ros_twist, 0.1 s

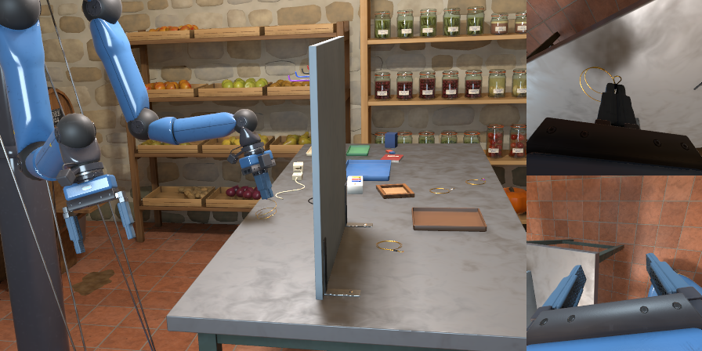R 403 -491 983, 29 -20 -94, -93 -28 -23, 94. L 564 188 892, 29 -15 -94, 53 85 3, 4. Base. Camera 1017 -1584 1394, -24 94 -24, 97 24 -5

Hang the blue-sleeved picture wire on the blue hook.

right_twist: {linear: {x: 0.000, y: 0.000, z: 0.000}, angular: {x: 0.00, y: 0.00, z: 0.00}}
right_gripper: {position: 0.094}
left_twist: {linear: {x: 0.044, y: -0.141, z: 0.156}, angular: {x: 0.46, y: -0.15, z: -0.70}}
left_gripper: {position: 0.000}
cmd_vel: {linear: {x: 0.000, y: 0.000}, angular: {z: 0.00}}
